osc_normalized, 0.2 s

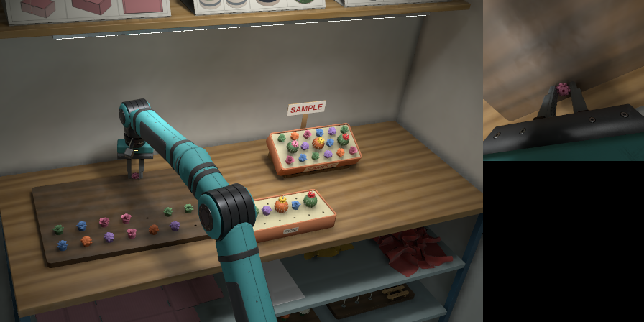R 931 294 32, 0 0 -100, 8 100 0, 25. Base. Camera -756 440 1190, 81 -24 -54, -22 -97 10

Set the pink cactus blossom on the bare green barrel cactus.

[0.001, 0.000, 0.002, 0.000, 0.006, 0.000, 0.59, 0.000, 0.000, 0.000]
